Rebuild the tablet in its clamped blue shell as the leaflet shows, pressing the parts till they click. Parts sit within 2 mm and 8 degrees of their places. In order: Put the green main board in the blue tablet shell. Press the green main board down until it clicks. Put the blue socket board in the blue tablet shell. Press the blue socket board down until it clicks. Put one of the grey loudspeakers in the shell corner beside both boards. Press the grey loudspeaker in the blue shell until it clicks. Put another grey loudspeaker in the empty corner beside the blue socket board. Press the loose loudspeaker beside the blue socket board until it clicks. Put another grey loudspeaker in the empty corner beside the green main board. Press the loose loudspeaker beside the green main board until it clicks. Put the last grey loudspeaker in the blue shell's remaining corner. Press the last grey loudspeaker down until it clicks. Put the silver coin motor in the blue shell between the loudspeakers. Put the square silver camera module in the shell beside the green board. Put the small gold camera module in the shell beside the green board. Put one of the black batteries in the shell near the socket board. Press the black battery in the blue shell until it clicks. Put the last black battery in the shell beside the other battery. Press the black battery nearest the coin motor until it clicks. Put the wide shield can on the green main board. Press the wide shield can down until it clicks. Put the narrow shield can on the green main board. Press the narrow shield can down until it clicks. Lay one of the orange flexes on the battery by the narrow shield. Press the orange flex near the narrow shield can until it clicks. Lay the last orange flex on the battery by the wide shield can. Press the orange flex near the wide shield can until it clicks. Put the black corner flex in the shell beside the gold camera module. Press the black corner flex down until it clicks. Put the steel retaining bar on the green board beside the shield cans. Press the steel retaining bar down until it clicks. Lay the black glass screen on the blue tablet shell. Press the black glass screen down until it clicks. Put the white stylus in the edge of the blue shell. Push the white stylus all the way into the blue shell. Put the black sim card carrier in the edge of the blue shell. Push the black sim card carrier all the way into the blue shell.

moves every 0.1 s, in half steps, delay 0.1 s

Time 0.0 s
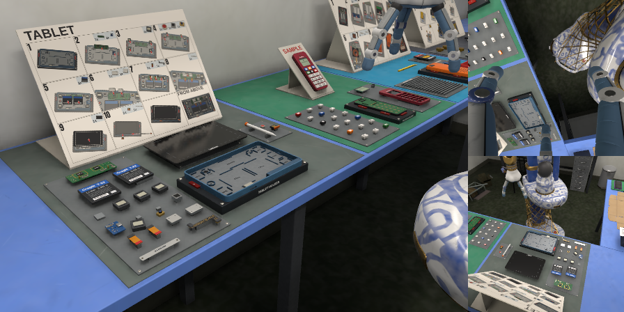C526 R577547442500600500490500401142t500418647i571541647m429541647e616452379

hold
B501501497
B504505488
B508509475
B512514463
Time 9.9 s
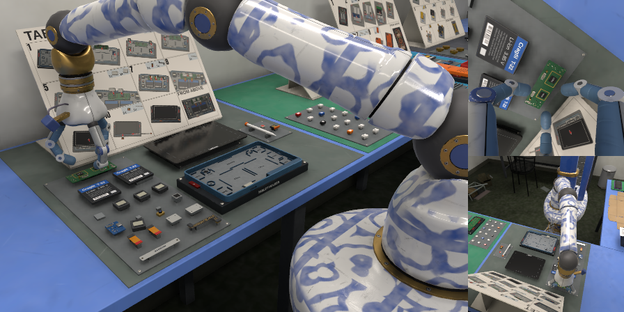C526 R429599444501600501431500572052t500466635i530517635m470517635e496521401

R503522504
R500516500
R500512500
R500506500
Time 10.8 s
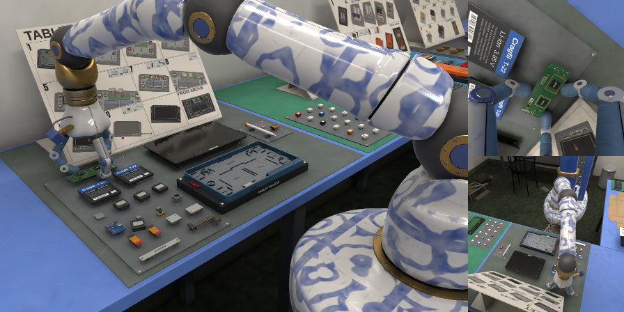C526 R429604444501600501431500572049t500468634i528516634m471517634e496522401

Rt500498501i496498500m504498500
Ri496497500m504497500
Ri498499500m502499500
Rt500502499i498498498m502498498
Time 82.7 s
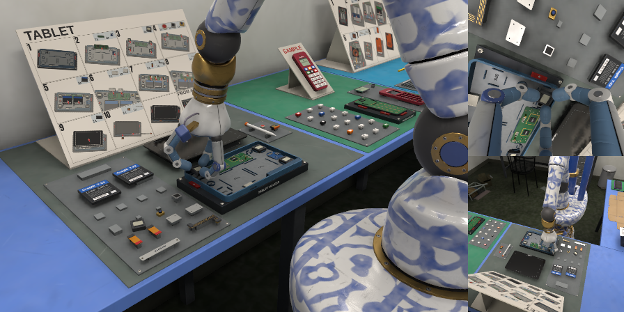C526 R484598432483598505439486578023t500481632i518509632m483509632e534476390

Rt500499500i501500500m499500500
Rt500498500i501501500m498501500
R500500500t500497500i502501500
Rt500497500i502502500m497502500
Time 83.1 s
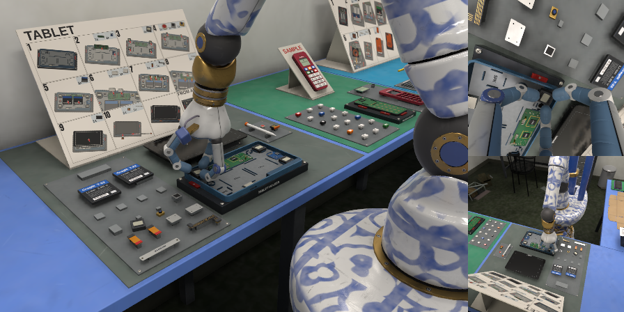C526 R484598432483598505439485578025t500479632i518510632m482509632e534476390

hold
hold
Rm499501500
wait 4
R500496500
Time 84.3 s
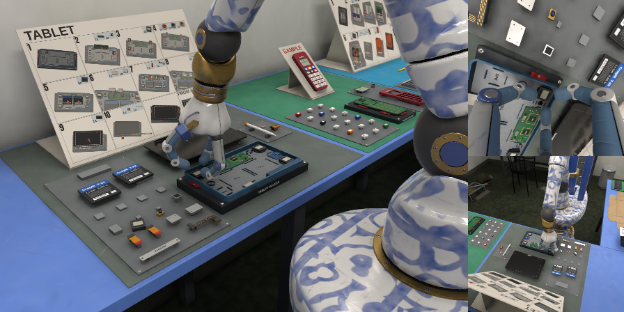C526 R483595432482598505439485578030t500477632i520511632m480511632e535475389

R495478506503500499500t500497500i503502500m498502500
R490482511506500497500t500491500i507505500m493504500
R485484515511502497500t500488505i512507507m488507507
R484486518511502497500t500486511i514508512m486508512
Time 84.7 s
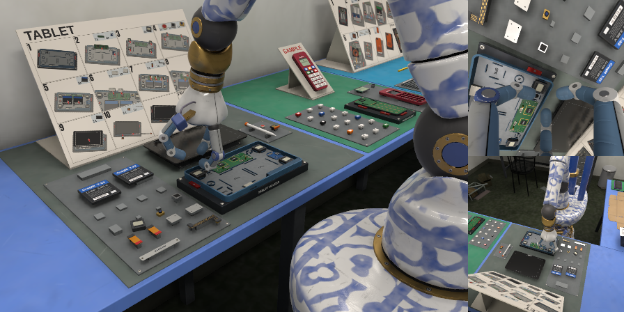C526 R482591434484598509439483577044t500469633i526515633m474515634e535475387

R484488518510502498500t500489511
R484490517510502498500t500493507
R486492513510500498500
R491492509t500498501
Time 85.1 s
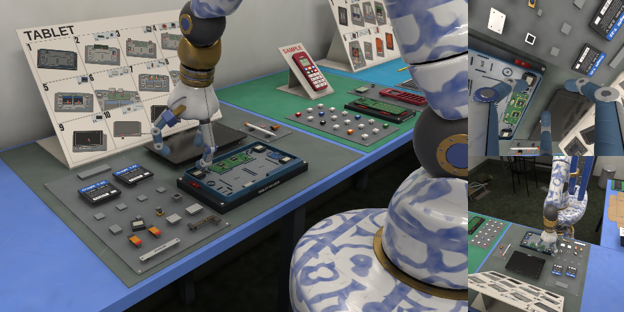C526 R478589438486598516439479576067t500459644i536521644m464521644e532475385

R495496506503500499500t500499500
hold
hold
hold
R500508500502500501500
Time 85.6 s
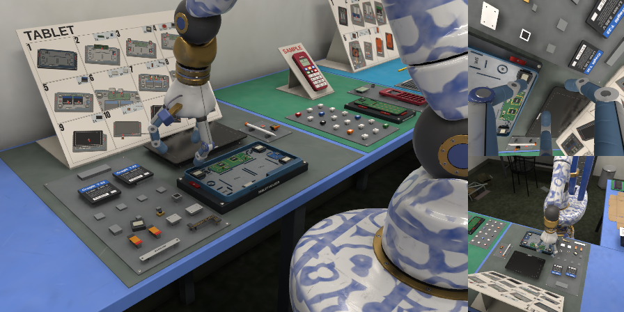C526 R478589439486598517439478576068t500458644i536521644m464521644e532475385

R500516500
R501522498
R502520501
R500518500
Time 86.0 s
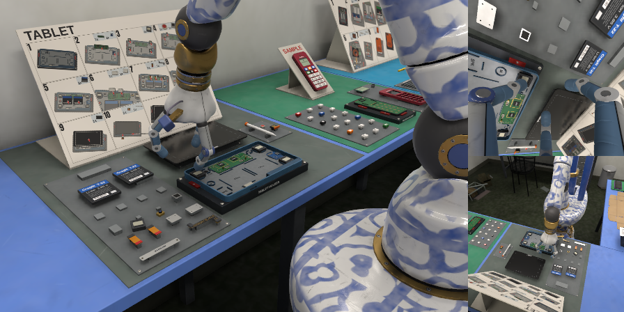C526 R478592439486597518439477576068t500458644i536521644m464521644e530477386

R500518500
R500518500
R499522502
hold
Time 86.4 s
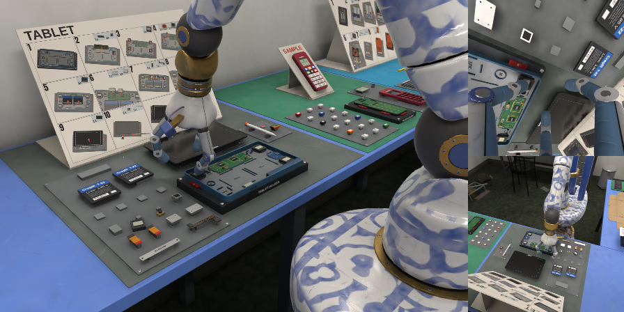C526 R478594438486598517439478576066t500461643i536521644m464521644e529477387

Rt500496503
R495518504t500494503
Rt500494504
R495516504t500493504
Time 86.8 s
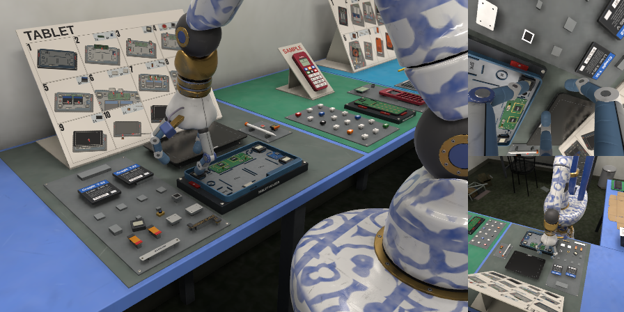C526 R478594438487598516439480576065t500462642i536521644m464521644e529477387

R496504503t500492504
R496492503t500492504
R495480493504494502500t500492503
R491474477502484496500t500500498i497499497m502499497
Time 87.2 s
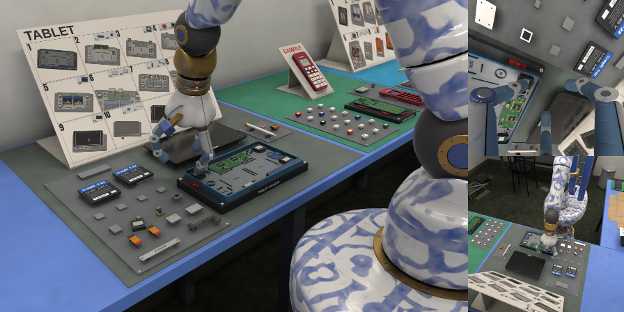C526 R478593439487598516438479576069t500456646i536521644m464521644e530477386

R482482452498466490500t500509492i493496490m507496490
R469500430496448486500t500512490i490494489m510494489
R461512407493430483500t500513489i491494491m510494491
R456516394490420481500t500510493i497498496m503498496
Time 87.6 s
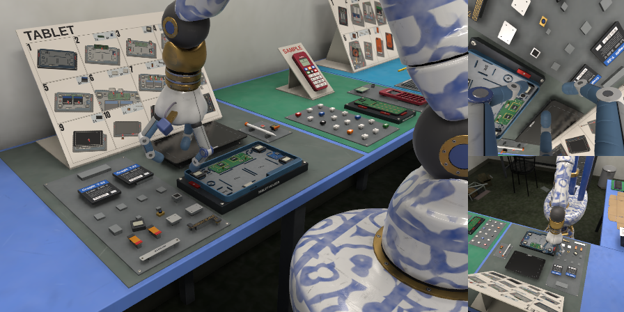C526 R473591427490599511418486555051t500464638i528516635m472516635e529476383

R455514393486420484500i497499499m502499499
R460514400484426487500t500503499i497499500m502499500
R467510417487438491500t500501502i497498499m504498499
R474508437489450494500t500503501i486492493m515492493
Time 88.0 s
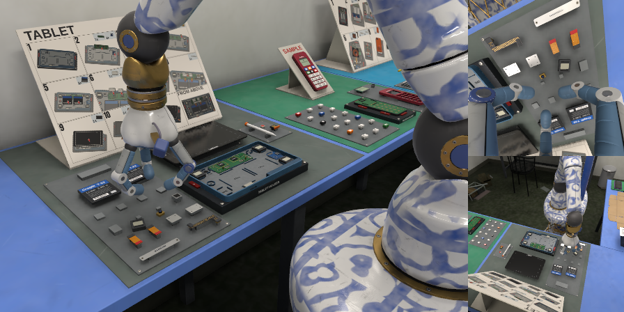C526 R464594405499600499400499504040t500472633i524514633m475514633e523480383

R482506457491466495500t500498500i499499500m501499500
R489504474494480499500t500501498m498501501
R496502486496492500500
Rt500501499
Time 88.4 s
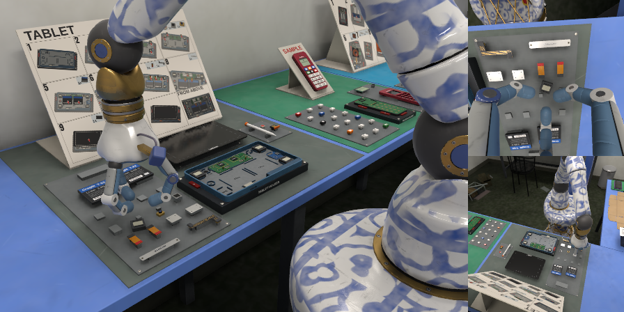C526 R461595397502600494402501481034t500473633i521512632m479512632e521481384

R500500500500500500500
hold
hold
R500496500
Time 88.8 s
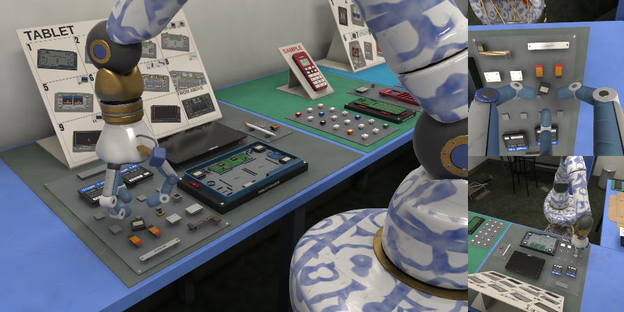C526 R461595397502600494402501481036t500473632i522513632m477513632e521481384

R501492498t500498500i503502500m498501500
R505490494497500496500t500493502i508504503m493504503
R513492489494500495500t500490507i512507510m488507510
R518490482493500492500t500483514i514508514m486508514
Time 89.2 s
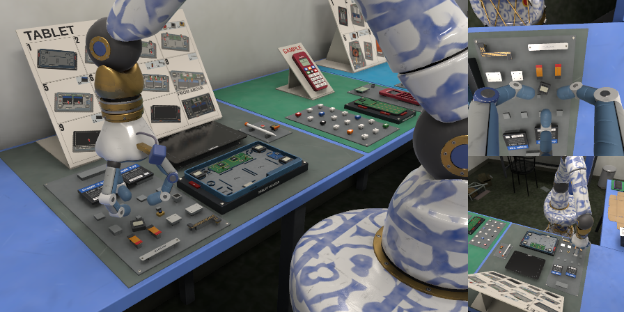C526 R462593396504600493402502481045t500470633i526515634m474515634e522481384

R523488478491500491500t500481512i516509511m484509511
R524488476492500489500t500485507i511507505m489507505
R522488480492500489500
R516490482493498492500i503502500m497502500
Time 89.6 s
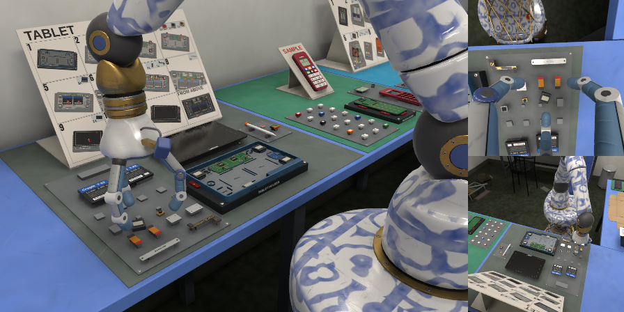C526 R467591391510599487402508481084t500450647i543525646m457525646e523480383

R512494486494498495500
R509496491496500495500
R505496494497500496500
R504498497
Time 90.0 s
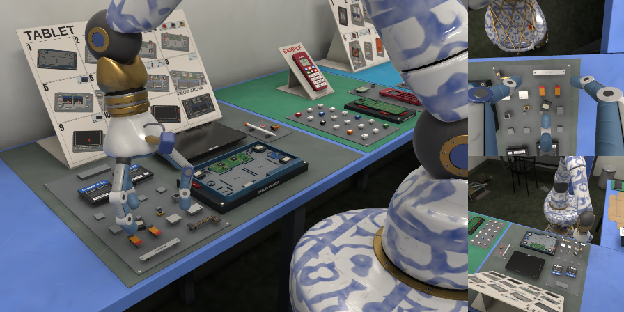C526 R469590388514598484403511480087t500448647i545526646m455526646e524479383

hold
hold
hold
R500512500e491504495
R500522500
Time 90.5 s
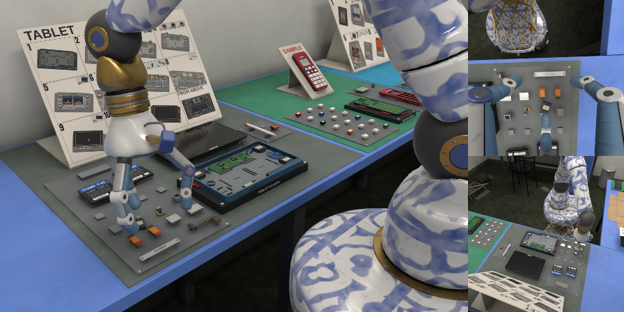C526 R469590388515598483403511480087t500448647i545526646m455526646e523480383

R500526500
R500524500
R500520500
R500516500
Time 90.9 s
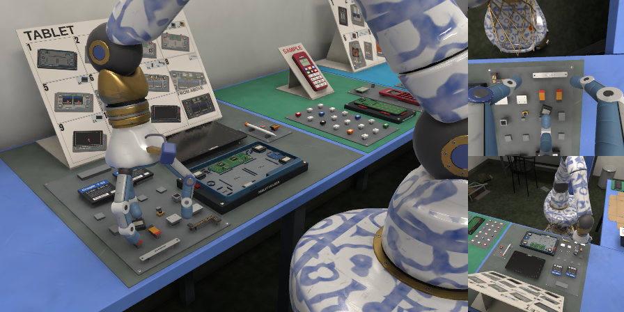C526 R469595388515597483403511480087t500448647i545526646m455526646e520482384

R496510500
R492504498
R488504496
R488502496498500499500
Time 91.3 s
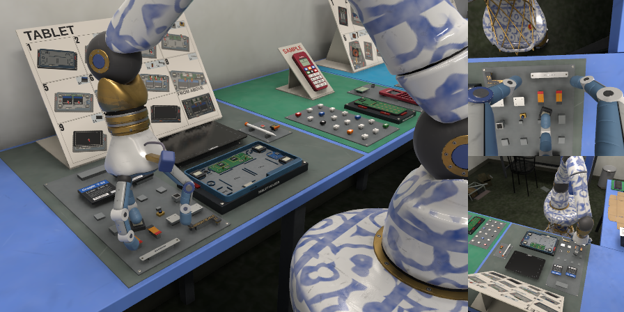C526 R468597388514598484403511480087t500448647i545526646m456525646e519483384

R488496496m498502501
R490492497m498503501
R496484498
R500480500m500501500
